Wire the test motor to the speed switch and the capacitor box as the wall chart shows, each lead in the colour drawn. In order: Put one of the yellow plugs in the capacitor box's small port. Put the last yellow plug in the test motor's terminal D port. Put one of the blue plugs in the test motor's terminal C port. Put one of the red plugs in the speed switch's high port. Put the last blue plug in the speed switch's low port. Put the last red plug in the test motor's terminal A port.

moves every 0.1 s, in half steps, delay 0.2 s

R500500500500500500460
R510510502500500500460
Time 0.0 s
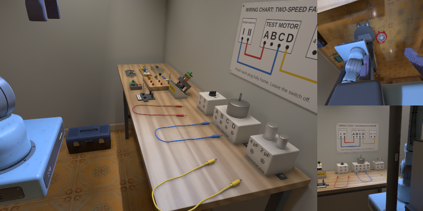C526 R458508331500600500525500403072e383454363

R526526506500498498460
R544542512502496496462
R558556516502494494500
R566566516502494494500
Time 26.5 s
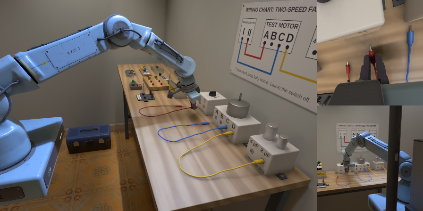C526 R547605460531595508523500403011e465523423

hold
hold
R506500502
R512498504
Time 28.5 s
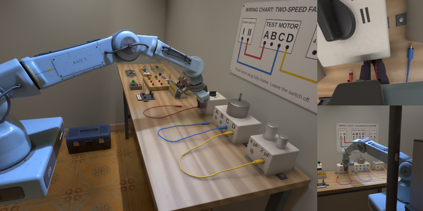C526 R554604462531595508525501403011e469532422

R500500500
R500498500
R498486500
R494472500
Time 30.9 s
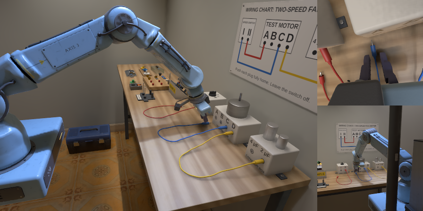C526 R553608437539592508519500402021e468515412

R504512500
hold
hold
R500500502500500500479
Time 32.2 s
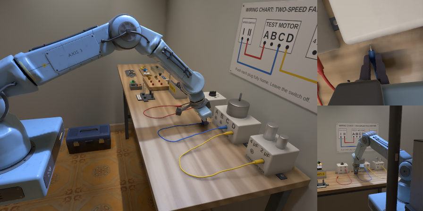C526 R554613438539592508519500402011e471520413

R494442520502498502500
R490434532504498502500
R482444556506498502500
R474466580506496502500
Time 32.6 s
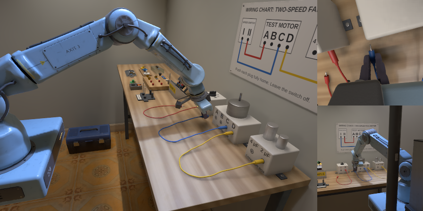C526 R553602442538592510520502402011e467514413

R470488590506496502500
R468500590508496502500
R476514582508496500500
R486526566506498500500
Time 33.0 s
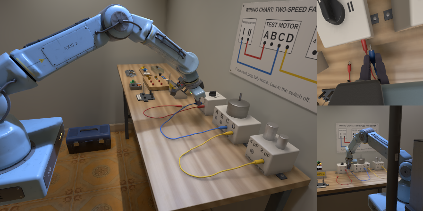C526 R546597461536592515523507403011e463515420

R496530542504498500500
R504526520
R504514506
hold
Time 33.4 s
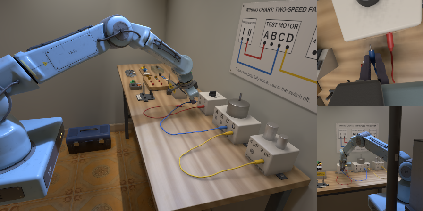C526 R545603471536591518524510403011e463522425

R500500498
hold
hold
hold
R504502502500500502500
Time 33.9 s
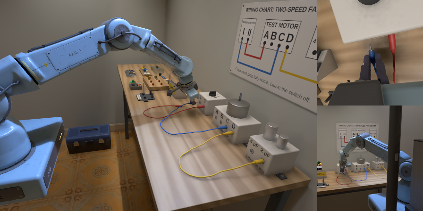C526 R545604471536591519524510404011e463523425

R510502504
R514502506500500502500
R514500506
R516500504
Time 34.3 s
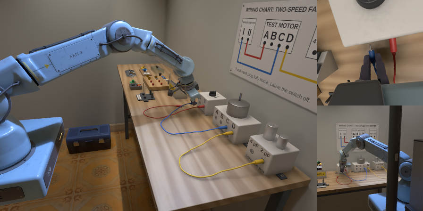C526 R547604472535592518524510403011e464525425

R520500506
R522502508
R520500506
R516500506
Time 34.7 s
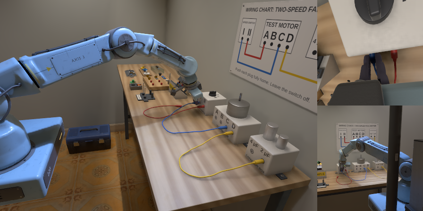C526 R550604472535592518524510403011e466530424

hold
R504500502
R498500500
R496500500
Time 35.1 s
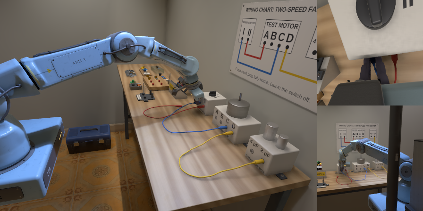C526 R551604473534592518524510403011e467532424

hold
hold
R496500500500500500510
hold
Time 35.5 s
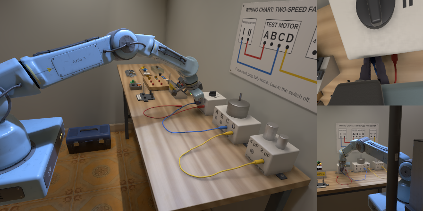C526 R551604473535592519524510403011e467531424

hold
hold
R500498500
R498486500
R494472500
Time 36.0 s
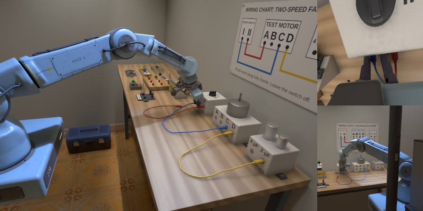C526 R550604473535592519524510404021e466530424

R480458502496506504500
R464456504494514506500
R442476516492518508500
R428500524490520510500
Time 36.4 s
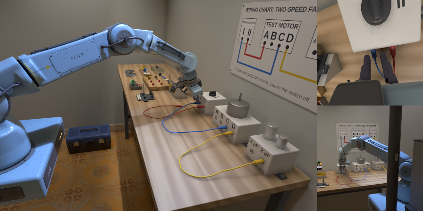C526 R547597473534593516521509403021e462523426

R422514528490522512500
R428516526490520510500e452502544
R442514520492516508500
R458510516494512506500
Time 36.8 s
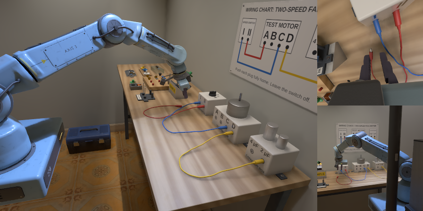C526 R534597477529595506507504400021e455521432

R480504506
hold
hold
hold
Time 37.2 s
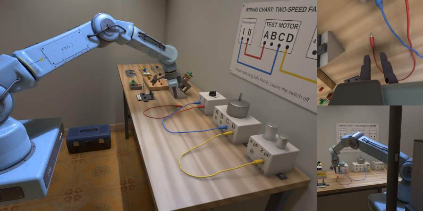C526 R525599481526597499498500400021e448521438

hold
R510514500500504500500
R518528500500506500500
R522544500500508500500
R520550500502510500500
